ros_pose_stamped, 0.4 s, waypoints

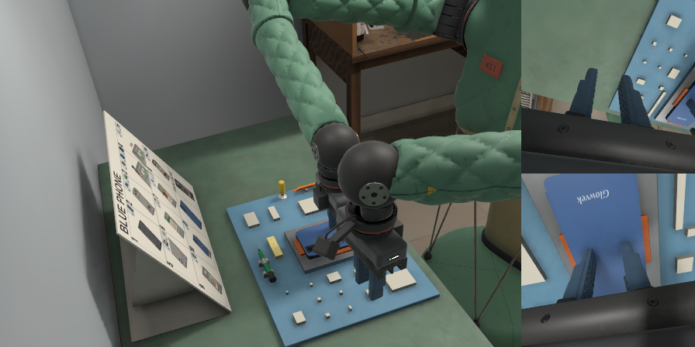R 737 61 45, 0 0 -100, 27 96 0, 30. L 873 302 187, 0 0 -100, -16 -99 0, 26. Camera 1264 716 829, -39 -70 -60, -83 55 -10
right_pose: {position: {x: 0.7365, y: 0.0605, z: 0.0453}, orientation: {x: -0.135, y: -0.991, z: 0.000, w: 0.001}}
right_gripper: {position: 0.0303}
left_pose: {position: {x: 0.8733, y: 0.3020, z: 0.1868}, orientation: {x: 0.997, y: -0.081, z: 0.000, w: 0.000}}
left_gripper: {position: 0.0262}

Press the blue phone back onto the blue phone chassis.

right_pose: {position: {x: 0.7370, y: 0.0605, z: 0.0427}, orientation: {x: -0.135, y: -0.991, z: 0.001, w: 0.003}}
left_pose: {position: {x: 0.8748, y: 0.3022, z: 0.1854}, orientation: {x: 0.997, y: -0.081, z: 0.000, w: 0.000}}
